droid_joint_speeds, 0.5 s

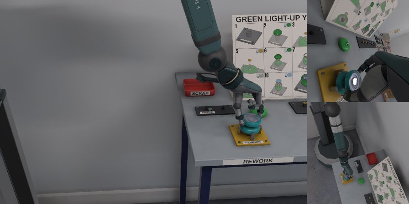R joints 6 93 68 -23 -32, 675 -73 65, 13 -34 -93, 95 33 1, 33, tips 17 13 124, 15 78 125, 6 44 66. Torso joints 938. Camera 263 -808 627, 14 83 -53, 98 -17 -2

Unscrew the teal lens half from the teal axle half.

[-0.06, 0.24, 0.05, -0.91, -1.06, 0.81, -0.003, -0.001, 0.000, 0.000, 0.000, 0.000, 0.000, 0.002, -0.006, 0.000]
